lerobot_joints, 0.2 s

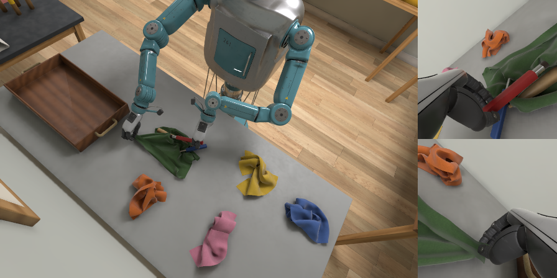R joints 71 17 -86 53 32 -42 60, 684 -146 829, 14 0 -99, 99 0 14, 0, tips 16 43 122, 21 56 124, 5 57 124. L joints 55 23 -68 98 16 -91 80, 526 111 861, 0 0 -100, -95 -31 0, 12, tips 16 -31 124, 21 -59 125, 4 -57 125. Torso joints 325. Base. Camera 949 357 1792, -44 -20 -87, -60 79 12
{"right_j1.pos": 71.1, "right_j2.pos": 17.0, "right_j3.pos": -85.8, "right_j4.pos": 52.9, "right_j5.pos": 32.5, "right_j6.pos": -41.9, "right_j7.pos": 60.4, "right_grip.pos": 0, "right_thumb_x.pos": 16.3, "right_thumb_y.pos": 42.6, "right_thumb_z.pos": 122.3, "right_index_x.pos": 20.9, "right_index_y.pos": 56.2, "right_index_z.pos": 124.3, "right_middle_x.pos": 4.6, "right_middle_y.pos": 57.0, "right_middle_z.pos": 123.6, "left_j1.pos": 54.5, "left_j2.pos": 23.0, "left_j3.pos": -67.7, "left_j4.pos": 97.6, "left_j5.pos": 15.9, "left_j6.pos": -91.4, "left_j7.pos": 80.0, "left_grip.pos": 13, "left_thumb_x.pos": 15.6, "left_thumb_y.pos": -30.7, "left_thumb_z.pos": 124.0, "left_index_x.pos": 21.2, "left_index_y.pos": -58.8, "left_index_z.pos": 125.0, "left_middle_x.pos": 3.8, "left_middle_y.pos": -57.5, "left_middle_z.pos": 125.0, "t1.pos": 324.7, "forward.pos": 0.0, "left.pos": 0.0, "turn_left.pos": 0.0}

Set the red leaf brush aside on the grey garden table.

{"right_j1.pos": 71.1, "right_j2.pos": 17.0, "right_j3.pos": -85.8, "right_j4.pos": 52.9, "right_j5.pos": 32.4, "right_j6.pos": -41.9, "right_j7.pos": 60.4, "right_grip.pos": 0, "right_thumb_x.pos": 16.6, "right_thumb_y.pos": 47.5, "right_thumb_z.pos": 120.4, "right_index_x.pos": 20.6, "right_index_y.pos": 51.1, "right_index_z.pos": 122.4, "right_middle_x.pos": 4.6, "right_middle_y.pos": 56.0, "right_middle_z.pos": 123.2, "left_j1.pos": 54.2, "left_j2.pos": 23.8, "left_j3.pos": -67.5, "left_j4.pos": 98.6, "left_j5.pos": 16.0, "left_j6.pos": -91.5, "left_j7.pos": 79.9, "left_grip.pos": 0, "left_thumb_x.pos": 17.4, "left_thumb_y.pos": -50.0, "left_thumb_z.pos": 117.2, "left_index_x.pos": 20.0, "left_index_y.pos": -46.3, "left_index_z.pos": 120.2, "left_middle_x.pos": 4.2, "left_middle_y.pos": -51.2, "left_middle_z.pos": 122.3, "t1.pos": 324.7, "forward.pos": 0.0, "left.pos": -0.1, "turn_left.pos": 0.0}
